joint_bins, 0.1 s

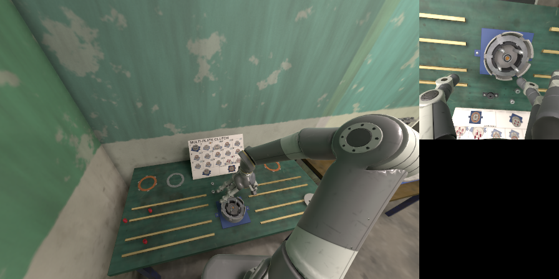R joints 48 32 54 127 -54 47 -82, 475 -4 127, -1 1 -100, -27 96 1, 127, tips 0 -78 176, 30 125 157, 0 72 178, -30 125 157. Torso joints 804. Base. Camera 26 158 865, 78 2 -63, 3 -100 0

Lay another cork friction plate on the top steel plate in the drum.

127 136 124 115 123 136 118 185 128 130 128 128 128 128 128 124 128 128 128 128 128 128 128 128
